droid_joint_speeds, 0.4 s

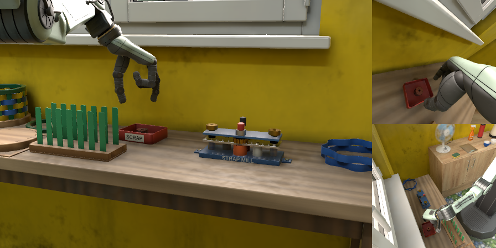R joints 1 30 71 -34 -85 67, 721 -115 123, 1 0 -100, 36 -93 0, 42, tips 19 14 149, 20 98 150, 7 53 90, -14 48 79. Torso joints 698. Camera -351 -340 304, 97 9 -23, 9 -100 0

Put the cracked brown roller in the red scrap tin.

[-0.03, -0.14, 0.51, -0.01, -0.33, -0.19, 0.63, 0.000, 0.000, 0.000, 0.000, 0.000, 0.000, 0.000, 0.000, 0.000, 0.000, 0.000, 0.000, 0.000]
